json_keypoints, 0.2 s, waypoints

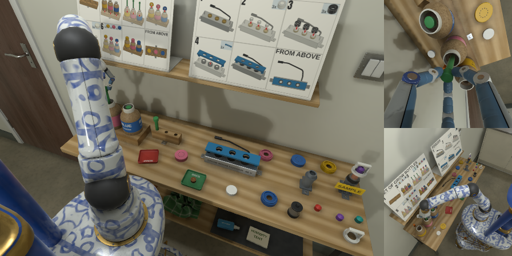R 467 332 243, 19 -1 -98, -49 86 -10, 19, tips 0 -19 147, 15 8 147, -15 8 146. Base. Camera -171 -317 747, 70 27 -66, 36 -93 0
{"arm": {"points": [444.9, 332.7, 361.3, 476.8, 314.7, 245.4, 457.6, 348.4, 241.4], "thumb": [0.0, -18.8, 146.8], "index": [14.8, 7.9, 146.6], "middle": [-14.6, 8.4, 145.8]}, "base": [0.0, 0.0, 0.000]}

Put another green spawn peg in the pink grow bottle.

{"arm": {"points": [441.5, 331.6, 330.6, 473.0, 321.4, 214.6, 461.4, 341.7, 212.1], "thumb": [0.0, -4.8, 139.8], "index": [0.8, -3.1, 137.6], "middle": [-2.6, -1.6, 138.8]}, "base": [0.0, 0.1, 0.000]}
